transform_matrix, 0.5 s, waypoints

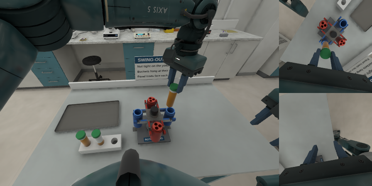R 240 -385 233, 0 0 -100, -100 -1 0, 53. L 398 -153 289, -1 1 -100, 88 48 0, 33. Base. Camera 113 -6 521, 74 -5 -67, -7 -100 0
right matrix: 0.006 -1.000 -0.001 0.240 -1.000 -0.006 0.001 -0.385 -0.001 0.001 -1.000 0.233; gripper: 0.053
left matrix: -0.475 0.880 -0.008 0.398 0.880 0.475 0.007 -0.153 0.010 -0.004 -1.000 0.289; gripper: 0.033
base: 0.000 0.000 0.000

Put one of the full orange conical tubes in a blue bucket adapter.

right matrix: -0.006 -1.000 -0.001 0.240 -1.000 0.006 0.003 -0.384 -0.003 0.001 -1.000 0.234
left matrix: -0.480 0.877 0.005 0.403 0.878 0.480 0.004 -0.167 0.001 0.006 -1.000 0.271; gripper: 0.028
